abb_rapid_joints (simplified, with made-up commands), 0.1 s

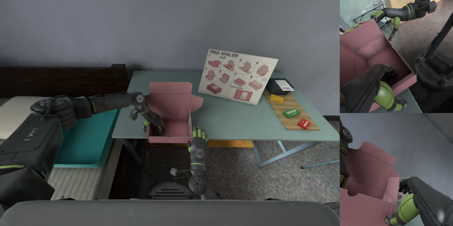R joints -24 14 -34 109 72 44 -61, 382 -113 867, 85 4 -52, 51 -23 83, 75, tips 15 0 124, 21 92 125, 4 89 125, -13 90 122, -28 92 108. L joints 72 28 -103 72 113 -60 -58, 437 103 807, -22 20 -96, 11 98 18, 68, tips 15 -5 124, 21 -88 126, 4 -88 125, -13 -89 121, -28 -90 109. Torso joints 472. Base. Head 0 53. Camera 95 -1 1433, 61 0 -79, 0 -100 0
T_ROB_R: MoveAbsJ [-23.6,13.8,-34.0,109.2,72.3,44.5,-60.9], v10, fine, tool0;
T_ROB_R: g_MoveTo 75.3;
T_ROB_R: Set_thumb [15.3,0.0,124.2];
T_ROB_R: Set_index [20.7,91.7,124.9];
T_ROB_R: Set_middle [3.9,88.9,125.2];
T_ROB_R: Set_ring [-12.8,89.9,121.6];
T_ROB_R: Set_little [-27.6,91.7,108.4];
T_ROB_L: MoveAbsJ [71.8,27.6,-102.7,71.8,112.9,-59.5,-58.3], v10, fine, tool0;
T_ROB_L: g_MoveTo 67.9;
T_ROB_L: Set_thumb [14.9,-5.3,124.3];
T_ROB_L: Set_index [21.4,-88.0,125.7];
T_ROB_L: Set_middle [3.9,-88.4,124.8];
T_ROB_L: Set_ring [-12.5,-89.5,120.9];
T_ROB_L: Set_little [-27.5,-89.7,109.1];
Set_torso [472.0];
Set_base [0.0,0.0,0.0];
Set_head [0.1,52.6];

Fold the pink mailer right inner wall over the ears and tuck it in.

T_ROB_R: MoveAbsJ [-23.7,13.8,-33.9,109.4,72.4,44.4,-61.0], v10, fine, tool0;
T_ROB_R: g_MoveTo 72.3;
T_ROB_R: Set_thumb [15.2,3.3,124.3];
T_ROB_R: Set_index [21.3,93.2,124.5];
T_ROB_R: Set_middle [4.0,89.1,125.2];
T_ROB_R: Set_ring [-12.9,89.7,121.6];
T_ROB_R: Set_little [-27.7,91.7,108.6];
T_ROB_L: MoveAbsJ [71.4,26.7,-103.4,70.5,112.8,-60.4,-58.2], v60, fine, tool0;
T_ROB_L: g_MoveTo 68.3;
T_ROB_L: Set_thumb [15.0,-5.6,124.3];
T_ROB_L: Set_index [21.4,-88.2,125.7];
T_ROB_L: Set_middle [3.9,-88.5,125.7];
T_ROB_L: Set_ring [-12.8,-92.0,121.7];
T_ROB_L: Set_little [-27.5,-90.4,109.1];
Set_base [0.0,0.1,0.0];
